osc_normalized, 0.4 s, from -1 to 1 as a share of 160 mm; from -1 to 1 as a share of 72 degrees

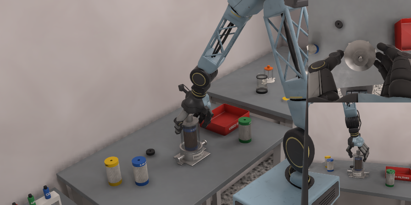R 643 -33 161, 40 -2 -92, -5 -100 0, 95, tips 0 -60 176, 30 58 178, 0 59 178, -30 58 178. Camera -479 936 966, 74 -53 -42, -62 -78 -11

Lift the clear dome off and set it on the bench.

[-0.005, 0.003, -0.001, -0.006, 0.003, 0.000, -0.15, 0.000, 0.031, 0.000, 0.000, -0.036, 0.000, 0.000, -0.028, 0.000, 0.000, -0.035, 0.001]
